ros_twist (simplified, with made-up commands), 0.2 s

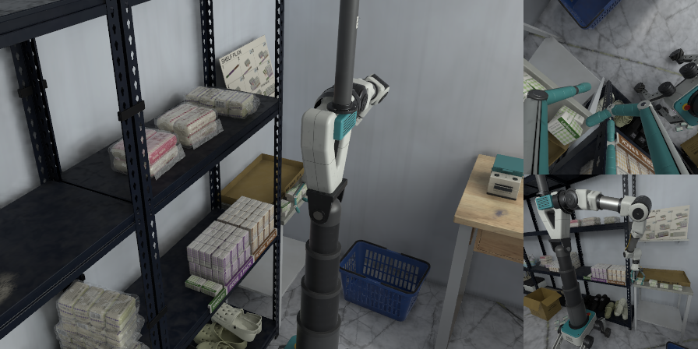R 261 -515 743, 0 0 -100, -26 97 0, 77, tips 0 -47 199, -31 -18 157, -45 26 199. Base. Camera -537 1479 2117, 40 -77 -49, -89 -46 0

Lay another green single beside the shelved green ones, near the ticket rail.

twist: {linear: {x: 0.026, y: -0.260, z: 0.000}, angular: {x: 0.01, y: 0.01, z: 0.10}}
gripper: {position: 0.076}
thumb: {thumb_x: 0.000, thumb_y: 0.000, thumb_z: 0.000}
index: {index_x: 0.000, index_y: 0.000, index_z: 0.000}
middle: {middle_x: 0.000, middle_y: 0.000, middle_z: 0.000}
cmd_vel: {linear: {x: 0.000, y: 0.000}, angular: {z: 0.00}}
